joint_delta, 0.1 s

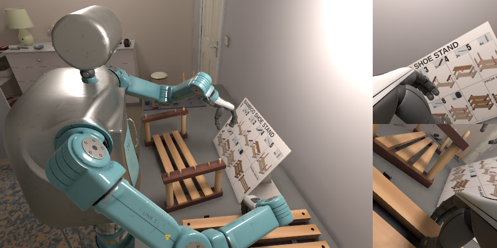R joints 48 28 -40 64 79 -75 -71, 523 -191 40, -1 0 -100, 11 99 0, 31, tips 15 24 124, 21 70 125, 5 70 125. L joints 59 25 -46 112 29 -102 67, 526 115 250, 3 -16 -99, -98 -20 0, 46, tips 15 -16 124, 21 -77 125, 4 -78 125. Torso joints 335. Base. Camera 207 -604 767, 17 82 -55, 98 -20 0

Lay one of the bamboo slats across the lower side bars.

R508516505543503478536485t502527492i499483495m500491497 L503499502501502497500501t500500500i500500500m500500500 B500500500
